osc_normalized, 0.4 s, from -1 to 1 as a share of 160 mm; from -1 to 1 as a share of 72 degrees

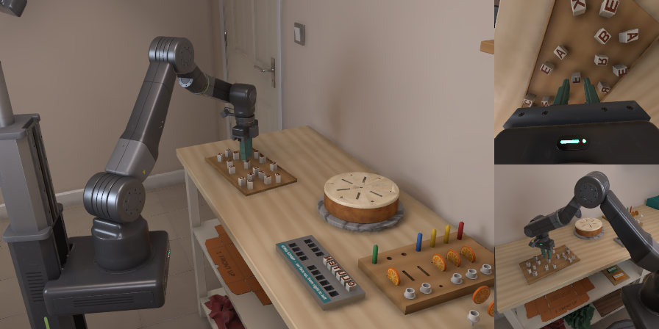R 432 499 61, 0 0 -100, 55 84 0, 27. Base. Camera 339 -1179 802, 5 91 -42, 100 -7 -4

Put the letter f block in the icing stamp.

[-0.001, -0.008, -0.022, 0.000, 0.000, 0.000, 0.51, 0.000, 0.000, 0.000]
